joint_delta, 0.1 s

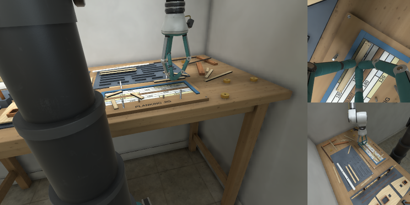R joints 40 78 -81 123 -124 62 58, 259 -309 868, 2 1 -100, -99 10 -2, 2, tips 0 -12 199, 4 3 199, -4 3 199. Torso joints 529. Base. Camera -240 -78 1070, 84 -25 -49, -32 -95 -6

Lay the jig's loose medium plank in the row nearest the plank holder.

R485510496523445476537503t500512496i484490493m516490492 B500500500
